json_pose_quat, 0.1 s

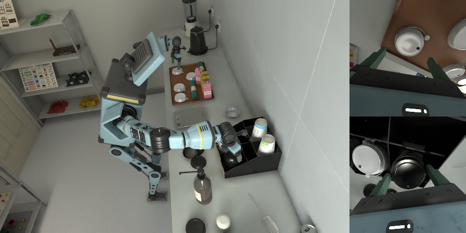R 633 -416 117, 18 11 -98, 51 -86 0, 94. L 322 593 73, -19 -9 -98, 41 -91 0, 110. Base. Camera 479 -1173 1165, -10 72 -69, 99 0 -15
{"right": {"position": [0.633, -0.416, 0.117], "rotation": [0.028, -0.959, -0.265, -0.099], "gripper": 0.094}, "left": {"position": [0.322, 0.593, 0.073], "rotation": [0.022, 0.972, 0.210, -0.102], "gripper": 0.110}, "base": [0.000, 0.000, 0.000]}

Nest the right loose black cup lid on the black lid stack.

{"right": {"position": [0.633, -0.416, 0.110], "rotation": [0.028, -0.959, -0.264, -0.100]}}
